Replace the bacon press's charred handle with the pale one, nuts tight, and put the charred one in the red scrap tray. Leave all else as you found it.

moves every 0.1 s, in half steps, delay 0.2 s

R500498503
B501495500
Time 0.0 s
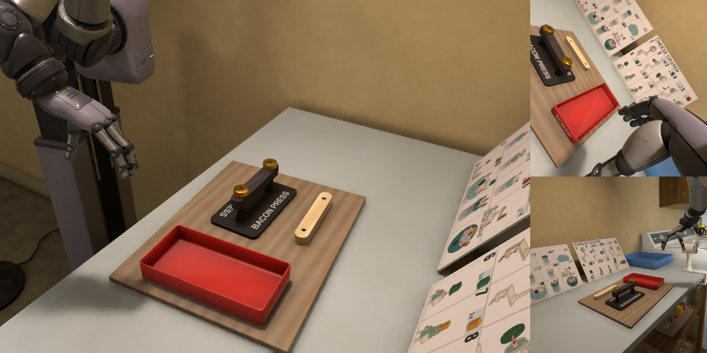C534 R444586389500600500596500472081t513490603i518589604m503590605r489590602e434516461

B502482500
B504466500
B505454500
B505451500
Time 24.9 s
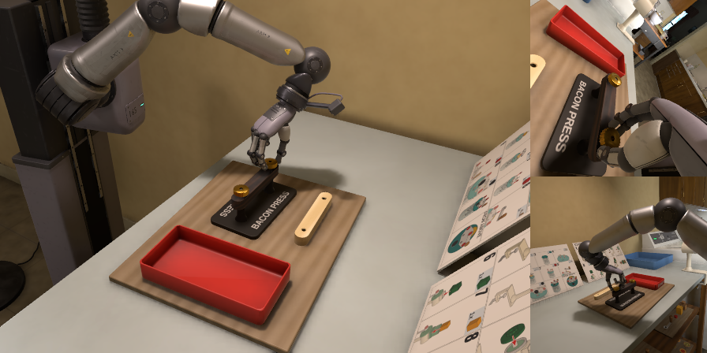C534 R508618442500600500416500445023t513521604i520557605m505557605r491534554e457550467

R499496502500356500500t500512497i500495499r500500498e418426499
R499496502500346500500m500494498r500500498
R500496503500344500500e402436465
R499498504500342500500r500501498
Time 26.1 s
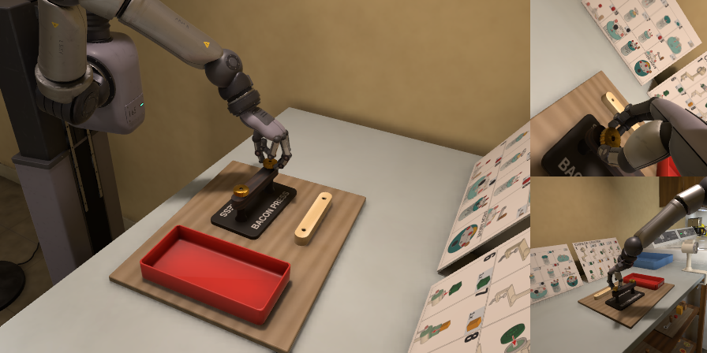C534 R507618443499600500593501462022t513522604i520557605m505557605r491535547e422535440

R498498499500362497500
R498498499501360498500
R498498499500356500500
R499498502503350500500
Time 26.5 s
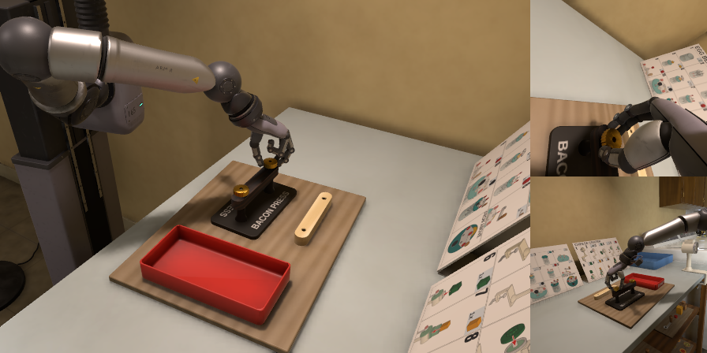C534 R507618443499600499594501533022t512522604i520556605m505557605r491535547e417557413

R499498502503344500500
R499498502504340501500e616538536
R499498504504340501500
R499498504503344503500t499511498i499494499m500493498r500501500
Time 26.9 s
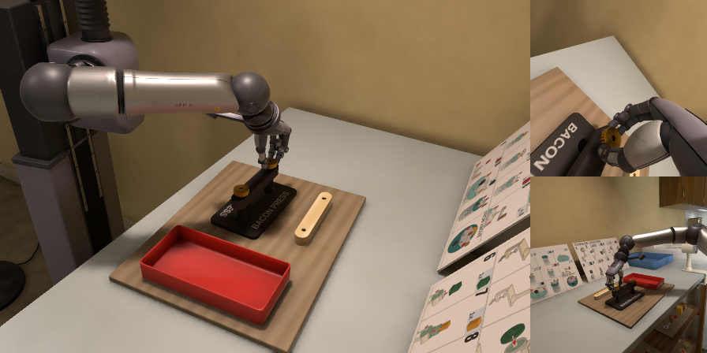C534 R507618442500600498546502589022t514523604i520557605m505558605r491535547e426569410

R498496506503378503500
R498496506502424501500
hold
Rt500513496i499496499
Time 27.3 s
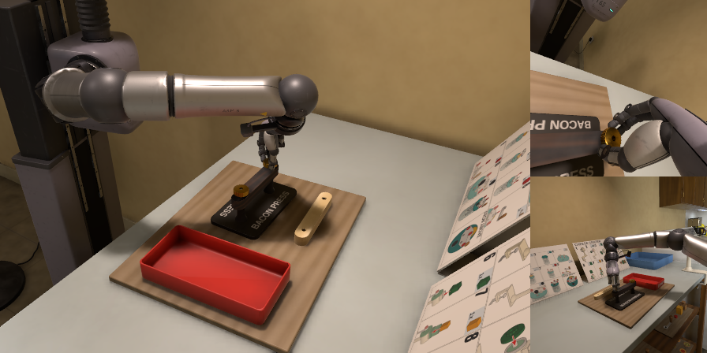C534 R507617442500600499468501595022t513522604i520556605m505558605r491536547e444573418

R499498504500496500500t499510497i499498499m500496499
hold
Rt500511497i499497499m500495498
Rt500510497
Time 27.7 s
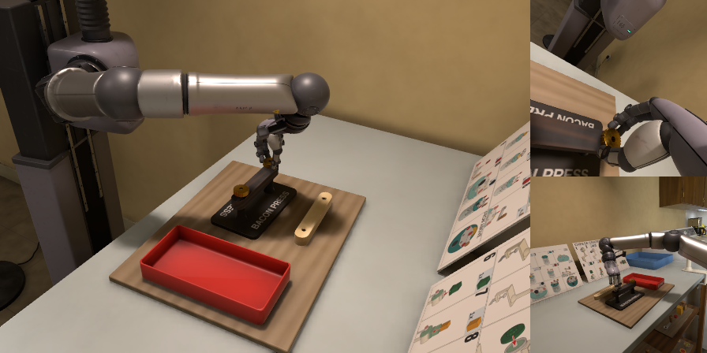C534 R507617442500600500454500589022t513522604i520556605m505557605r491536547e447573420

R499498504500504500500t500504499i500499499m500498499
R499498504500510500500t500499500i500501500m500501500
R499498502500542500500t500498500i500502500m500502500
R499498502498582499500t500497500i500503500m500504500
R497498500498616499500t500497500i500504500m500505500e405492439
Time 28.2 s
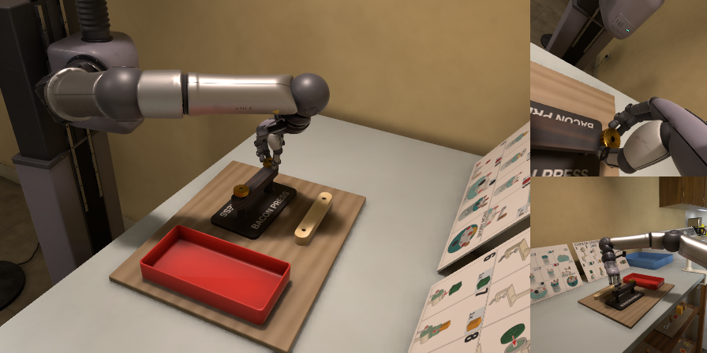C534 R507617442500600500456500590025t514520604i520557605m505558605r491536547e447573420

R496498502500636500500t500497500
R497496503501644498500i500503500r500499504
R498496506503646500500t499499500r500498505
R499496507503646497500r500498506
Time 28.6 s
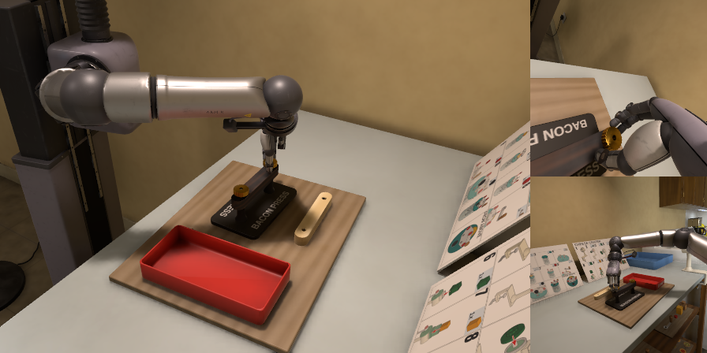C534 R507618442500600498512502599033t513517604i520561605m505563605r491536547e436572413

R499496507503646497500r500499504e416448498
R501496508503642497500i500500501r500500503
R501496508504638495500r500500502
R501496508504636495500
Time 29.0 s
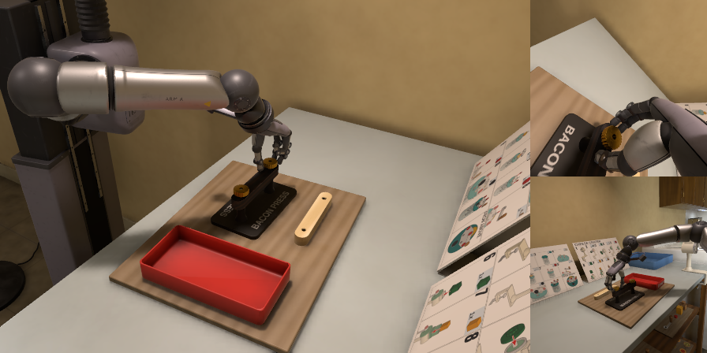C534 R507618442499600498578502563034t513516604i520562605m505563605r492534554e421567409

R501496506503634497500e511352637
R500496503503636497500
R501496498500642497500e551390677
R503496497500646497500
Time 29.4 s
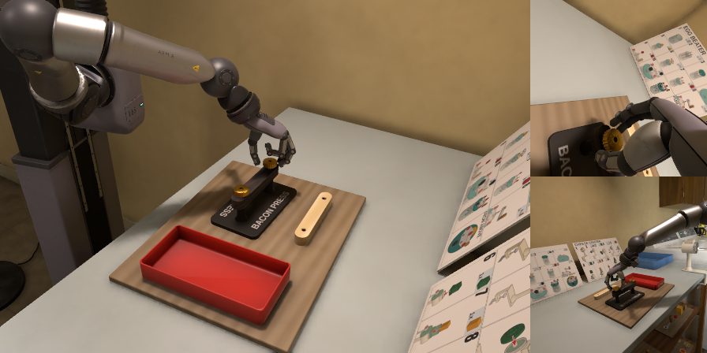C534 R507618444499600499600501497034t512516604i520562606m505563605r492534555e417548420

R504496498498648496500
R503496500498648496500e581484634
R503498503497648497500
R502500504498646499500e589526587
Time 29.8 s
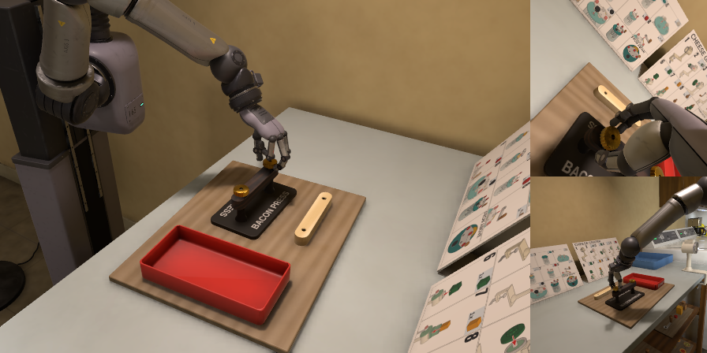C534 R507617443499600500570501429034t512516604i520562606m505563605r492534555e425534446

R502500504498646499500
R502500504500646500500e591552547
R500500503500646500500
R499500504500646500500
